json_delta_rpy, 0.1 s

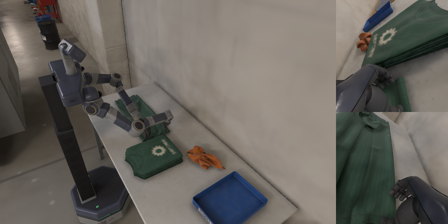R 600 -178 33, 0 0 -100, 42 91 0, 52, tips 15 13 124, 21 80 125, 4 80 125, -12 80 121, -27 83 110. L 404 -170 33, 1 0 -100, -35 94 0, 52, tips 15 -14 125, 21 -80 125, 4 -80 126, -13 -81 121, -28 -83 110. Base. Camera -102 -1426 1231, 41 70 -59, 86 -51 -1

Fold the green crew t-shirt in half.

{"right": {"position": {"x": 0.1, "y": 0.0, "z": -3.4}}, "left": {"position": {"x": -0.2, "y": -0.5, "z": -3.1}}}
